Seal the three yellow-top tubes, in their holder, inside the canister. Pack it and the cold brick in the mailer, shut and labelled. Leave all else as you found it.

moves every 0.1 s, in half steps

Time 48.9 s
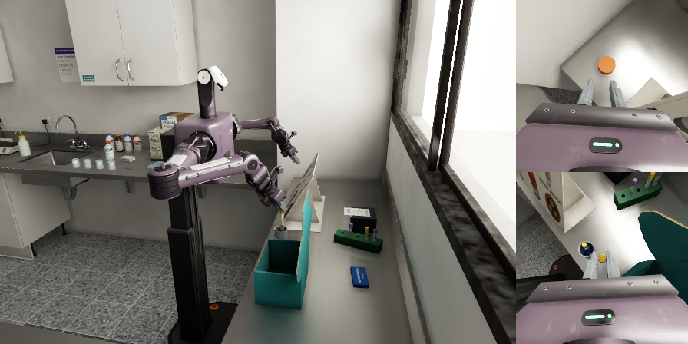C520 R516656571544581539567500426014e421597506 L551668756551582525545500411028e445612762

hold
hold
hold
hold
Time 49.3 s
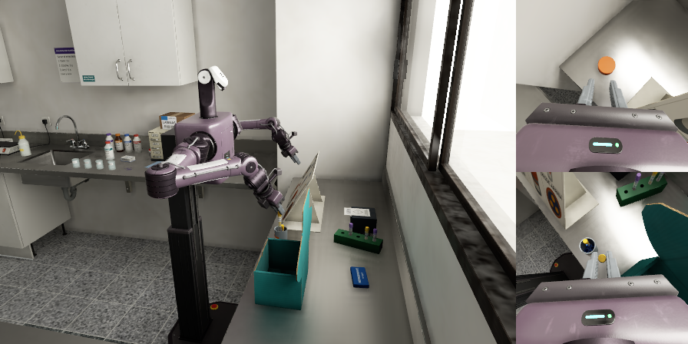C520 R515657571542581540568501427014e420596506 L551668756551582525545500411028e445612762

hold
R503502530500498498500
R511508562
R513516575
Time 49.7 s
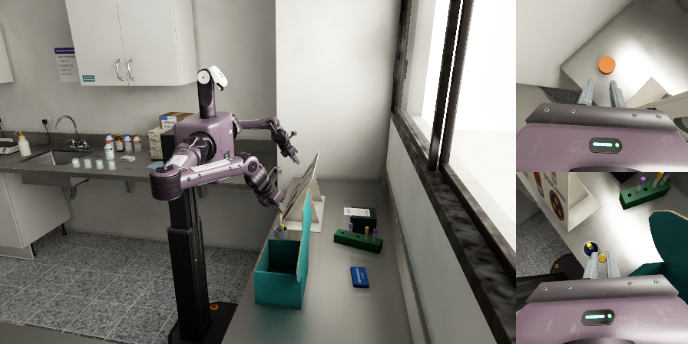C520 R515657575543581540569500427014e426599506 L551668756551582526545500411028e445612762

R513524572
R506540544
R499556514e516512501
R494552500e502508500
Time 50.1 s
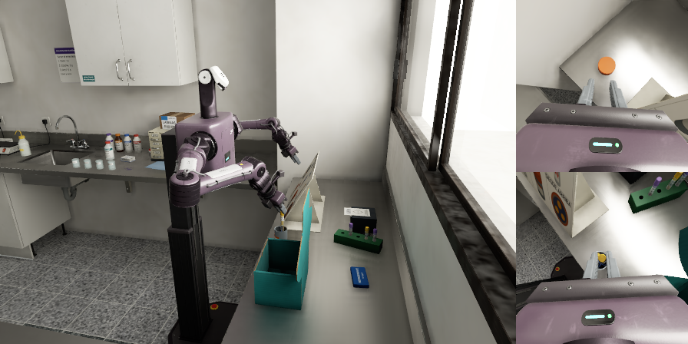C520 R518667588542581540569500427014e437604506 L551669756551582525545500411028e445612762

R496540496
R496538496
R500538498
R500542500
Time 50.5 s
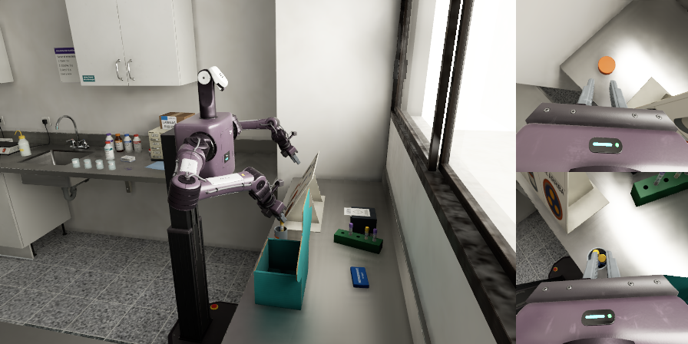C520 R518675587543581540568500427014e437606506 L551668756551582525545500411028e445613762

R496542500500500500510
R496526498
hold
hold
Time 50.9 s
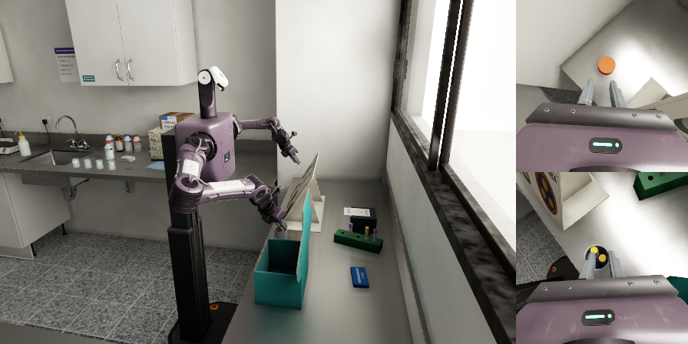C520 R518682587543581540569500427024e437608507 L551668756551582525545500411028e445613762

hold
hold
hold
hold
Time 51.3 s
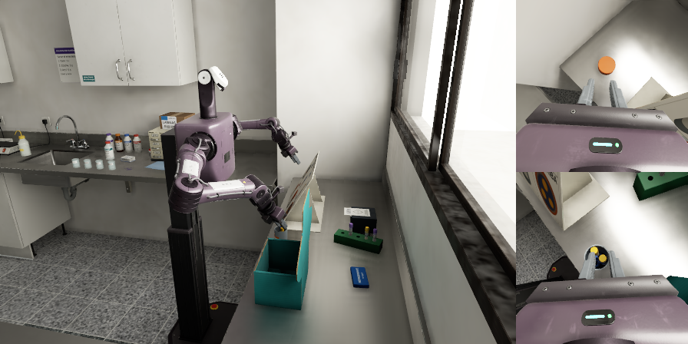C520 R518681587543581540569500427024e437608507 L551668756551582525545500411028e445613762

hold
R500498500
hold
R498500498
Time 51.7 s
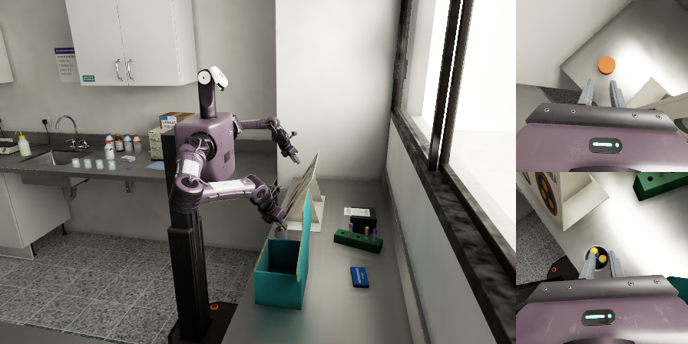C520 R518681588543581540568500427024e438608507 L551668756551582525545500411028e445613762

hold
hold
hold
hold
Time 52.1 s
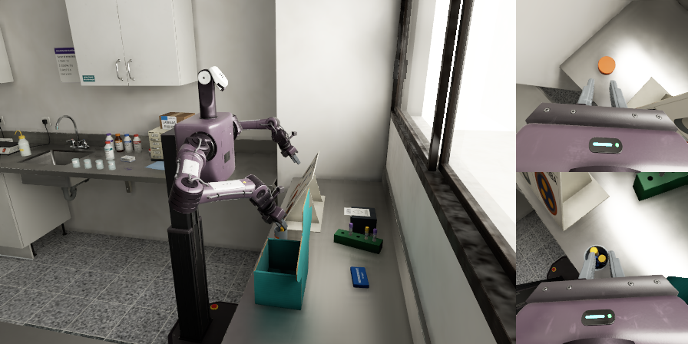C520 R518681587543581540569500427024e438608507 L551668756551582525545500411028e445613762

hold
hold
hold
R508466500500504498504 L502504502496490500540
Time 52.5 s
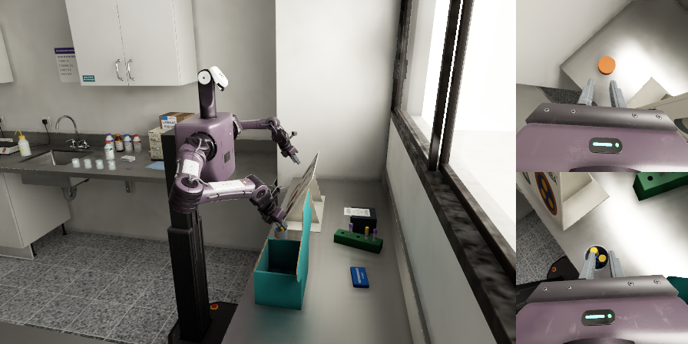C520 R518681587543581540568500427024e438608507 L551668756551582525545500411028e445613762

R522436503498510498500 L508510504492478498540
R548430508496518500500 L512514505490470498540
R575434511496526502500 L514516507488466499540
R589440512496528502500 L516516507488466499540
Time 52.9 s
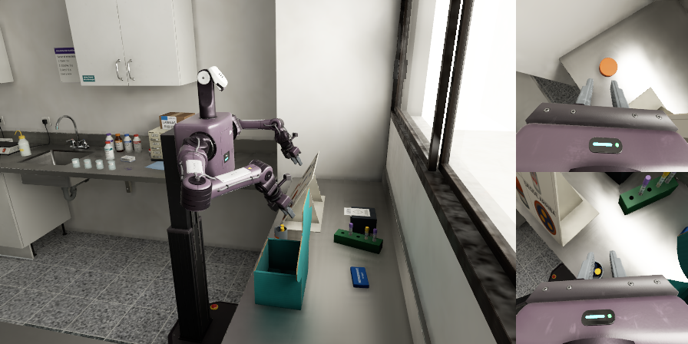C520 R529667589548582533558498419028e449608508 L554671757546584529562493422039e452610763

R591446512494528500500e612488535 L514516505488466499540e546492504
R593454510494530498500 L510514506488466499531
R596464506496530498500 L508514506488466499500
R600480502498530500500 L508514504488466497500e546468502
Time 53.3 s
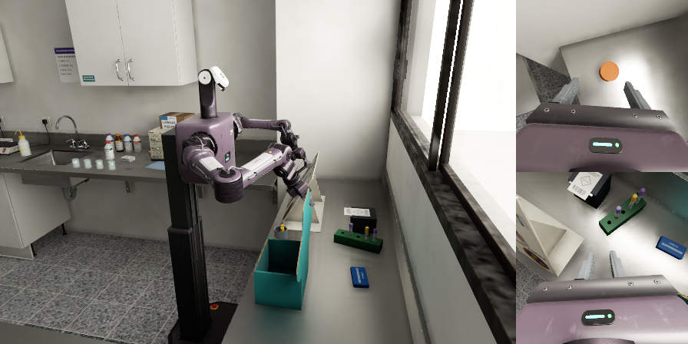C520 R547658591553583520542496409028e472605517 L557675758539586532578487439085e461608764

R602496498500532498500 L510514504488466497500e546470500
R602514492500530498500 L510514502488466499500
R600528488502530498500 L510512502488466499500
R595540484504530496500 L510512504488466499500
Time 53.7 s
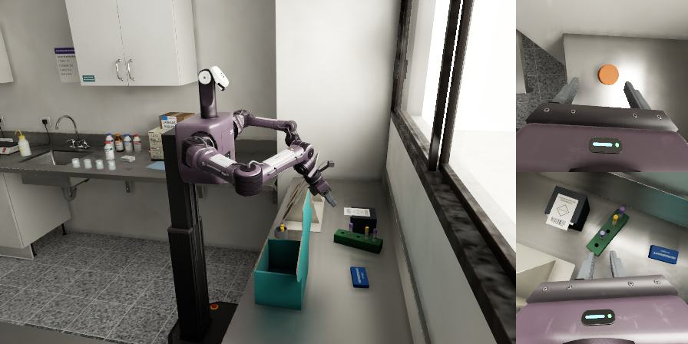C520 R573660590556583506517496402028e486606529 L560679760531589533592480466085e470602764

R589550480504528496500 L508512504488466499500
R585554476504526496500 L506510502488466499500
R583556476504526494500 L506510502488466499500
R569548479504522494500 L506512502488466499500
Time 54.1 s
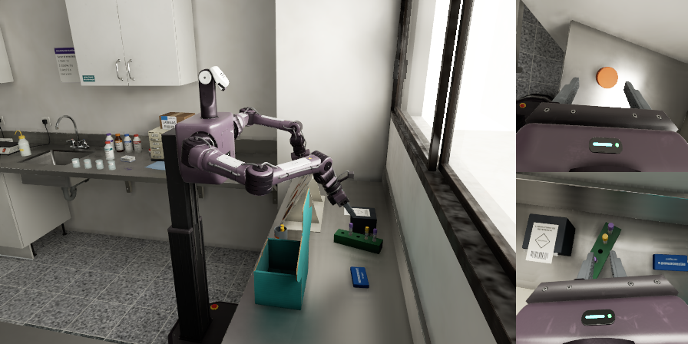C520 R593671586558581497496498400028e494610540 L563682761524592532597477493085e478599763

R553536484502518496500 L506512500488466499500
R528520491 L506508500488468499500
R506508496 L506506500488468501500
L504506500488466501500
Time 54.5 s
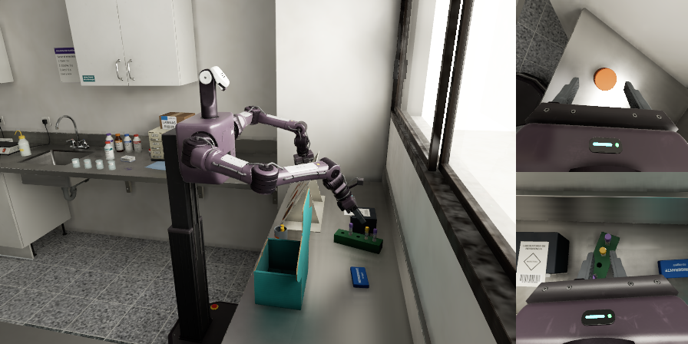C520 R601676585559580492488499401028e498612546 L565685761517594529596477517085e485597761

L506506500488466499500
L506506500488466499500
L504506500488466501500
L506506498488466501500
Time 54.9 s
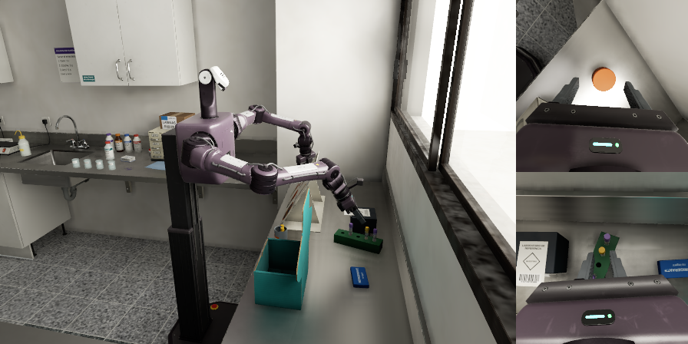C520 R601676585559580493488499401028e498612546 L566687761510597523586481546085e491595758

L506506498490466500500
L504506498490466500500
L504504498488466501500
L504504498488466501500
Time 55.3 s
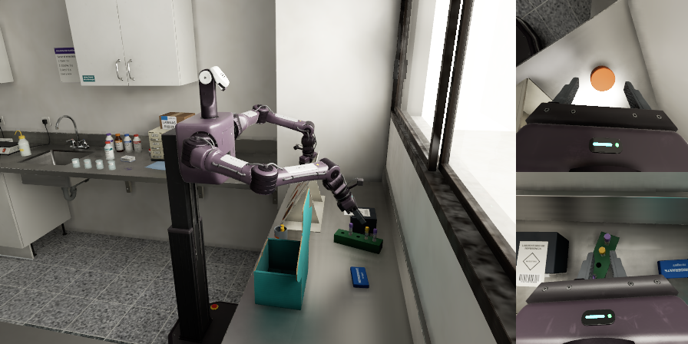C520 R601676585559580493488499401028e498612546 L568689761504599516571486569085e496595756

L504504498490466500500
L504504498490466498500
L504506498488466499500
L506506498488466501500
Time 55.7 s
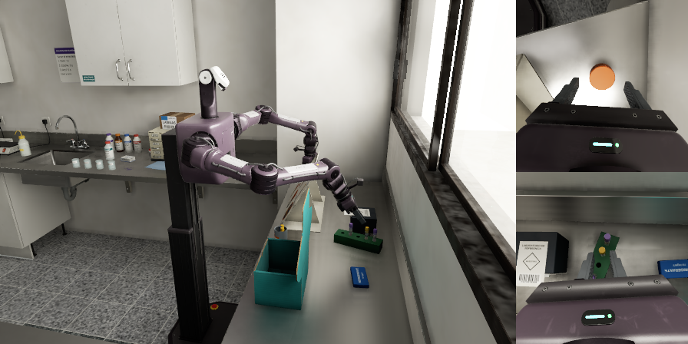C520 R601676585559580493488499401028e498612546 L570691761501600508551493586085e499595754

L506504498490466500500
L504504498490472498500
L504502498492480498500
L500500498496488500500
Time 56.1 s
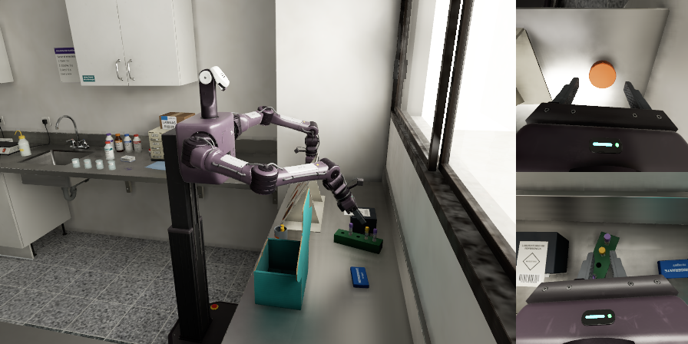C520 R601676585559580493488499401028e497612546 L571692761500600501533499594085e502596752

hold
hold
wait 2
L496496500
hold
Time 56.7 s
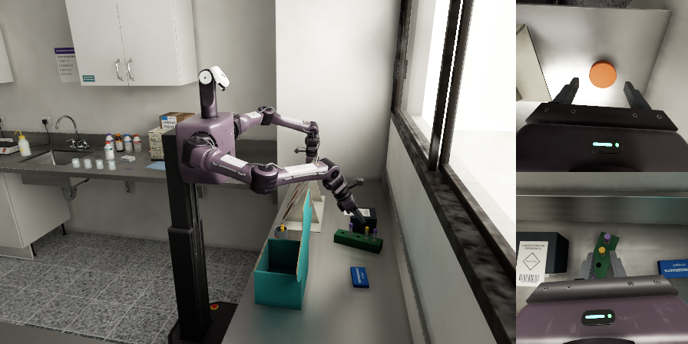C520 R601676585559580493488499401028e497612546 L572692761500600500529500596085e502596752

L496498500
hold
hold
hold
R512518495502502500500 L496518498
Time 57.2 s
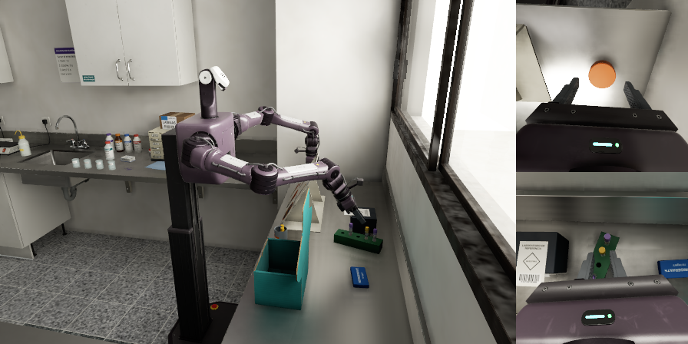C520 R601676585559580493488499401028e497612546 L572692761500600500529500596085e502596752

R524536495 L496540498
R524538495 L498550498
R518526497500502500472 L498546498502500498500
R506512498 L496534498
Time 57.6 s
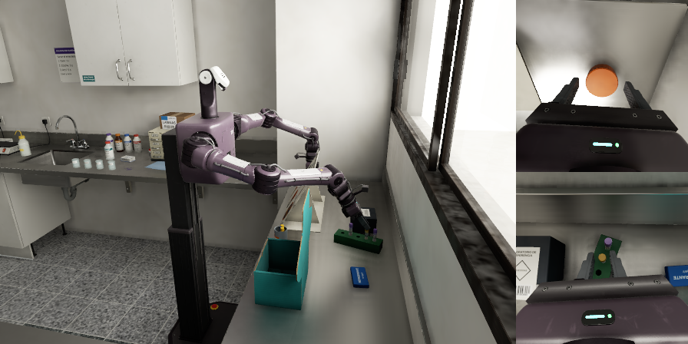C520 R606683584559581493487500401028e500614552 L572701761500600500529500596085e505600750

R498500498 L494522496
L494510496
R496498496
L498498498
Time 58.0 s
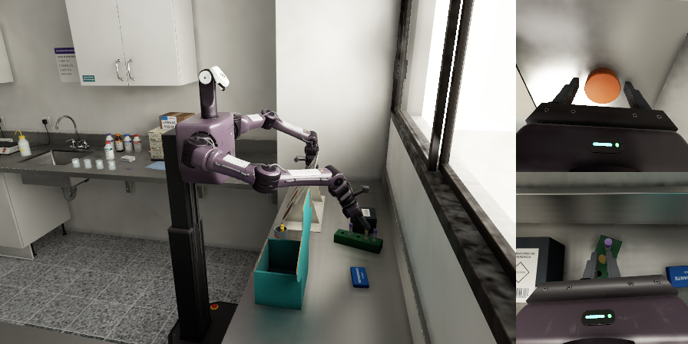C520 R607684584559580492487500401015e500614552 L571706761500600501529499596085e505601749

L498498500500500500460
L498498500500500500460
L496498498500500500460
hold
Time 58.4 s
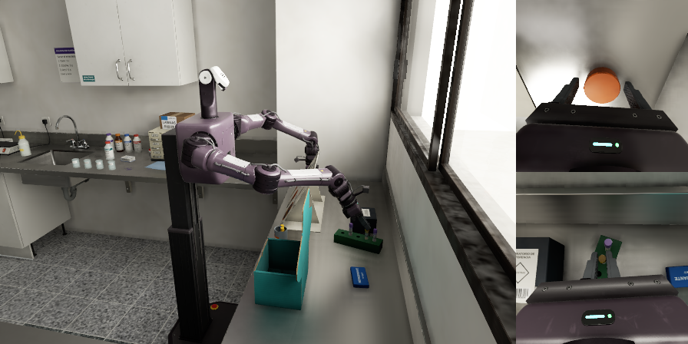C520 R607684584559580492487500401014e500614552 L572706761500600500530500596081e505601749

L496496498500500500460
L496496498500500500460
L498496498500500500490
L498498498500500500490
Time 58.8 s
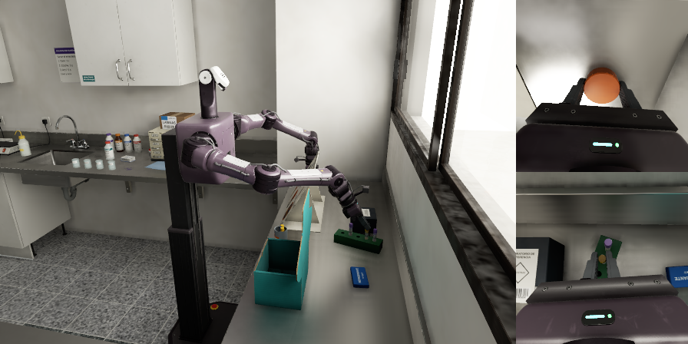C520 R607684584559580492487500401014e500614552 L572706761500600500529500596061e506601749

L496498498500500500490
hold
hold
hold
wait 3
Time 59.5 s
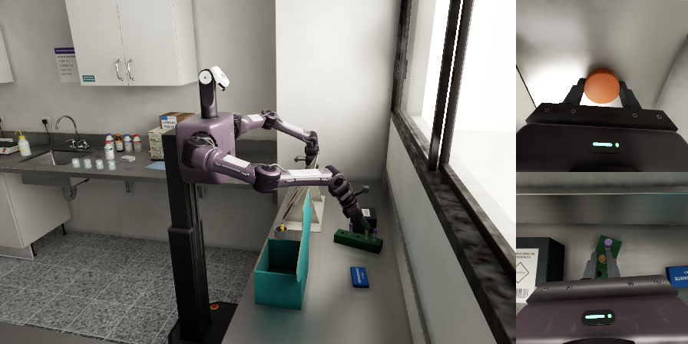C520 R607684584559580492487500401014e500614552 L572706761500600500530500596061e506601749

R496470498
R496438498
R496420498502498498500
R488422497502496500500
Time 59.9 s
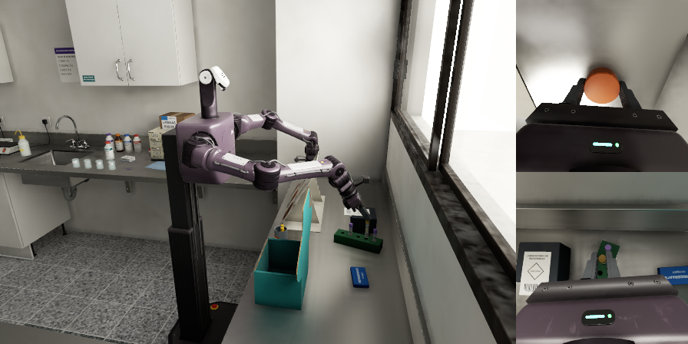C520 R607672584559580493488501401014e500610550 L572706761500600500530500596061e505601749

R462430490500486500500
R435440487500474500500
R413448488500466500500
R402456494500464500500
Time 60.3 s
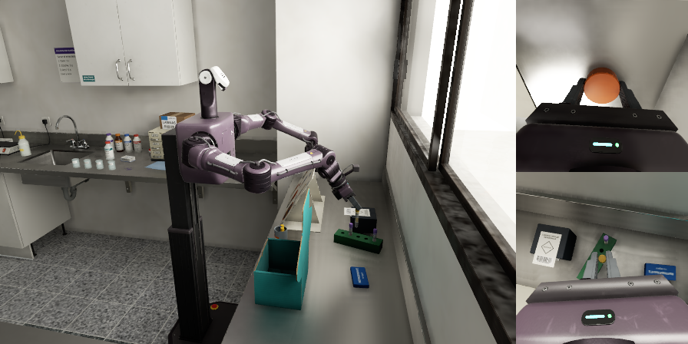C520 R592659582560580505508500400014e492606535 L572706761500600500530500596061e505601749

R398462500500466502500
R396464506500466502500
R394468509502466502500 L498498500
R392476505502466502500e432490447
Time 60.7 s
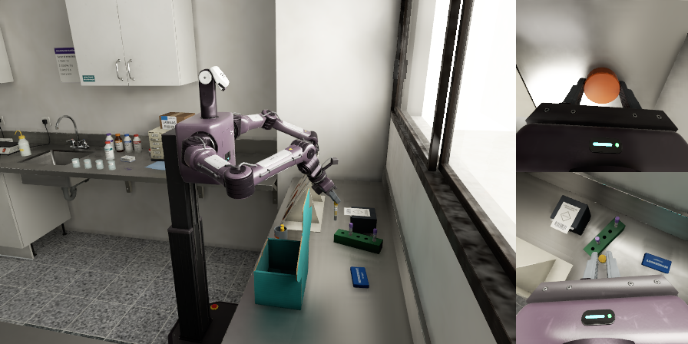C520 R570652583557580519532500405014e478604521 L572706761500600500529500596061e506601749

R390482503500466500500 Le510494492
R388486501500466500500
R388494497502464502500
R388502491502464502500
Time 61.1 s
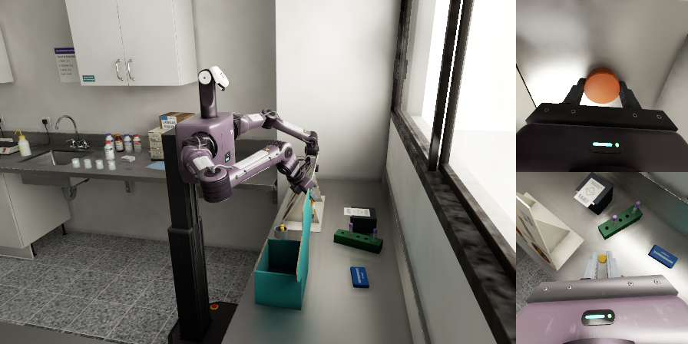C520 R546649583550580533555500416014e460603511 L571706761500600500529500596061e506600749

R389508485500466500500
R391516481500466500500
R395522475502468502500
R399524470502472502500
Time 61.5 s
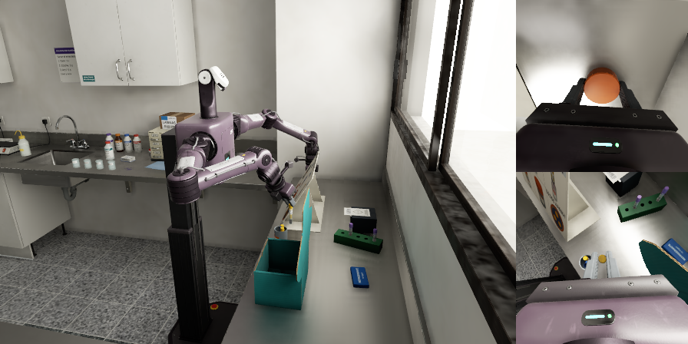C520 R524653578540580544573500432014e437601506 L571706761500600500529500596061e506600749

R415522472500478500500
R435518477500484500500
R463512486
R488504495
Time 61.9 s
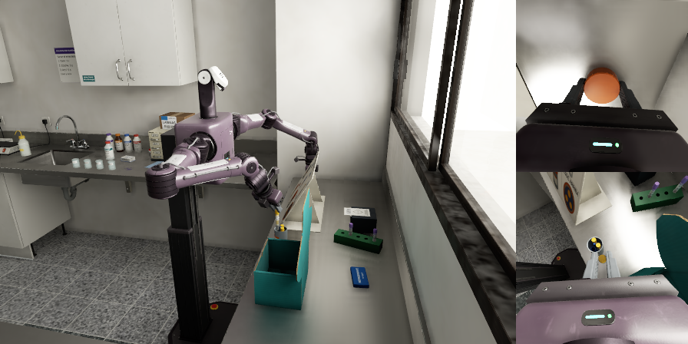C520 R512656574536580547579500439014e421597506 L571706761500600500529500596061e507600748

hold
hold
R499504530500498500500
R501508562
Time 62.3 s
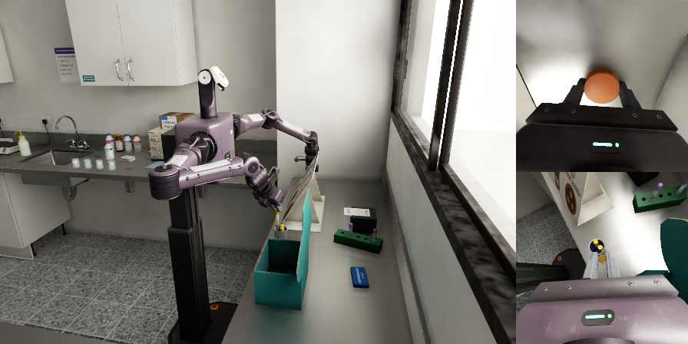C520 R513657577536580548580501439014e423598506 L572706761500600500530500596061e507600748

R501516576
R503524570
R500542544500500498500
R499558514
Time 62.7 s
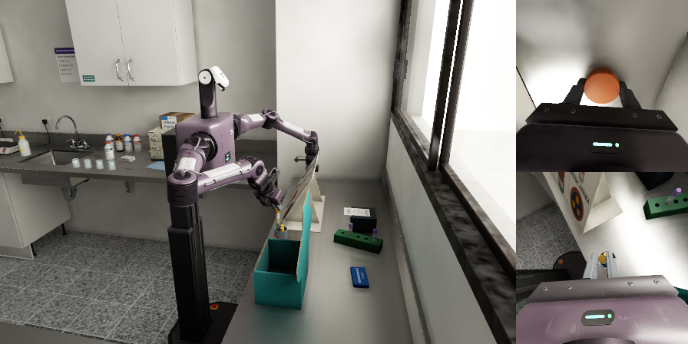C520 R514665591536580547580500440014e435603506 L572706761500600500530500596061e506600749

R496554500
R494542496e506504502
R496536496e508506504
R500536498e508514504
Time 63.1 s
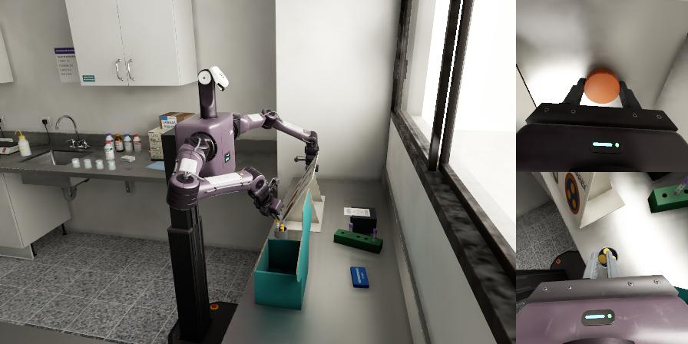C520 R513674591536580548580500440014e435605506 L571706761500600500529500596061e506600749

R498542500e508512502
R498542498500500500510e508512502
R496526498
hold
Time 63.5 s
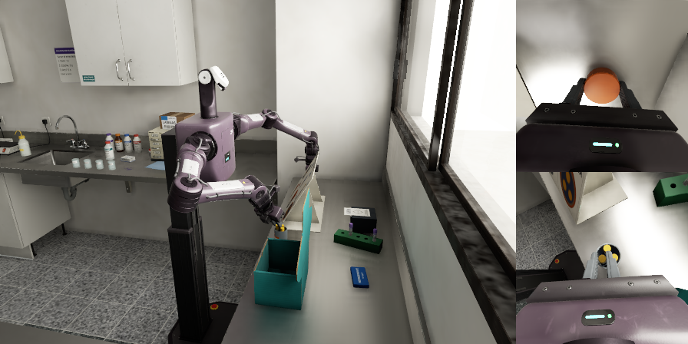C520 R513682591536580548580500440018e436608506 L572706761500600500530500596061e507600748

hold
R498498498
hold
hold
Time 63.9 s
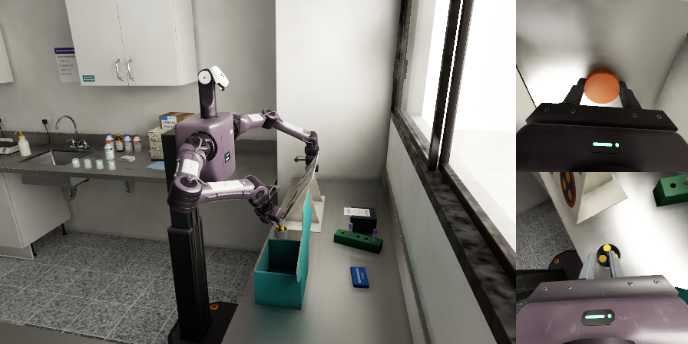C520 R513682591536580548580500440024e436608506 L572706761500600500529500596061e507600748

hold
hold
hold
R496472492504500498540
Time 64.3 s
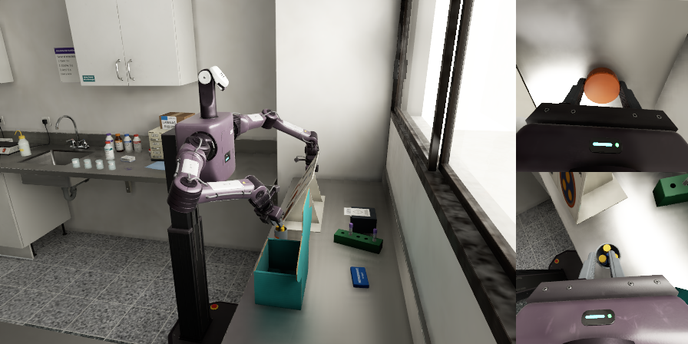C520 R513681591536580548580500440024e436608506 L572706761500600500529500596061e507600748

R493448480510500496540
R478452457518502491540
R461470438523504487540
R445484434525510481540
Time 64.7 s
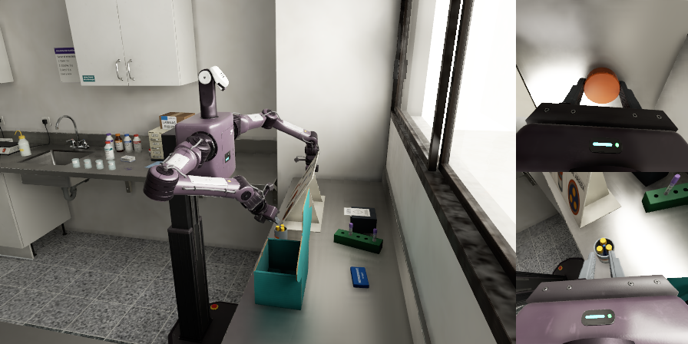C520 R508672581543570557578502438024e419598507 L572706761500600500530500596061e506600749

R437492443523514477540
R440504461521516477540e423446533
R449518478519518477540
R468534497517520477539
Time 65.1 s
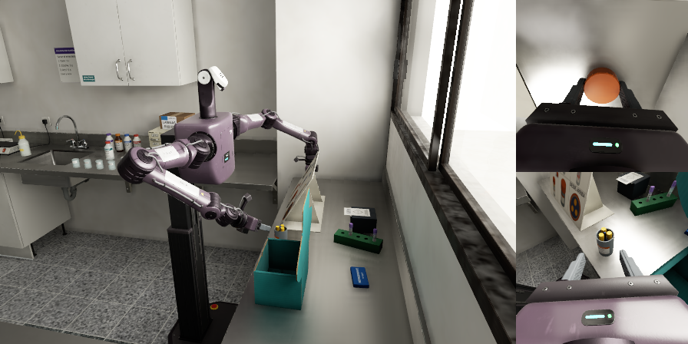C520 R496674574561552559570499428064e401586513 L571706761500600500529500596061e507600748

R485548513517520477500
R507562526517520479500
R523568533517520481500
R533558529513518483500
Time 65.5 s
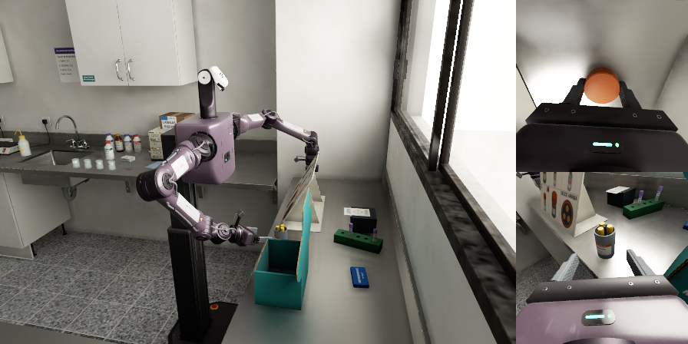C520 R499688580576534555559500419090e415599508 L572706761500600500529500596061e507600748

R533542517509514488500
R520520507506508494500
hold
hold
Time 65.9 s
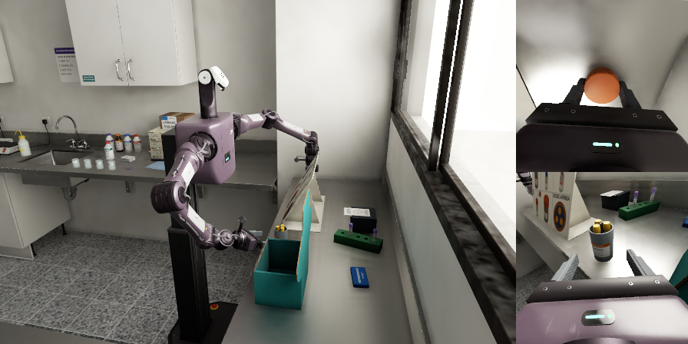C520 R503692581580529552555500416090e424610507 L572706761500600500530500596061e507600748

hold
R525508513 L494462496
R551518530 L484432493500502500500
R562520537 L449436484500504500500
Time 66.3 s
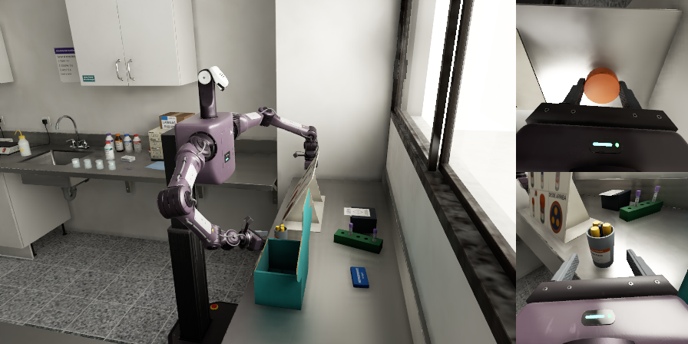C520 R510695586580529553555500416090e428615508 L569697760500600500530499595061e503598751

R556518536500502500500 L417458470500508500500
R543514530 L402476456500510500500
R527510521500500500460 L403486442500510500500
R514506507500500500460 L411494430500508500500
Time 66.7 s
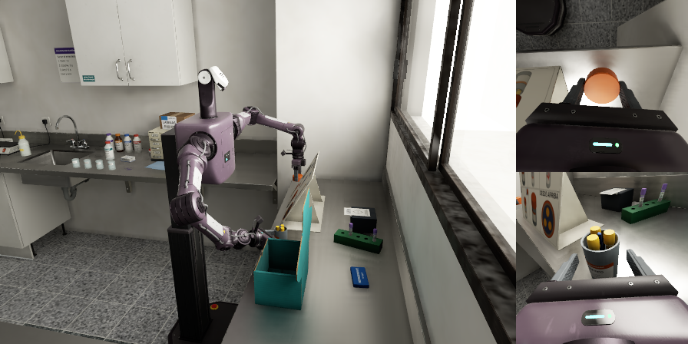C520 R519697592580529552554500416090e437623510 L549692750501600501537499593061e482598761

R504502500500500500460 L421498421498508502500
L426500415498510502500
L430500411500510500500
R498500498500500500460 L436500409500510500500
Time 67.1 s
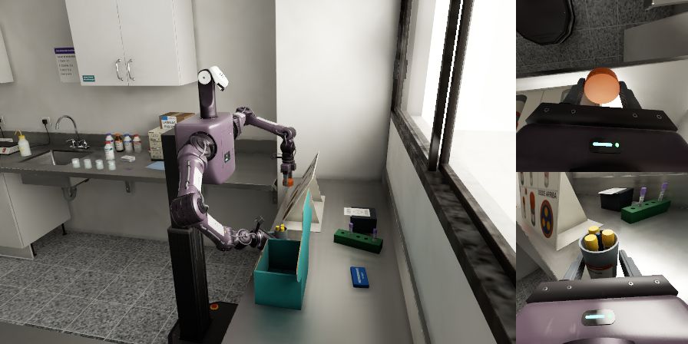C520 R520698592580529552554500416055e437623511 L533693731501600501543499590061e472599764

R498500498500500500460 L442498404498510502500e506504498
R498500498500500500490e508498500 L448496400498508502500
R498500498500500500490 L454492398500508500500
R498500500500500500490 L458492398500510500500
